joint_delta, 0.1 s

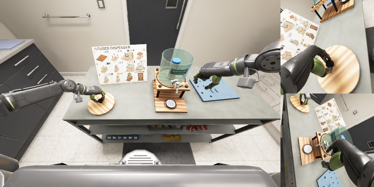R joints 85 83 -69 124 92 -66 -5, 412 -295 278, 13 -12 -98, 71 71 0, 22, tips 15 22 124, 15 72 126, 7 44 74, -10 40 66, -22 39 60. L joints 79 65 -103 93 108 -35 -39, 479 286 50, -1 0 -100, -60 80 0, 23, tips 15 -24 124, 24 -63 126, 5 -61 125, -10 -43 56, -22 -42 51. Torso joints 461. Base. Head 0 52. Camera 97 -1 604, 62 0 -78, 0 -100 0

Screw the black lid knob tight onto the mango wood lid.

R501499501499501499500501t500500500i500500500m500500500r500500500l500500500 L455460576407622354224485t501478494i497514496m500509496r500499500l501501500 B500500500 E500500
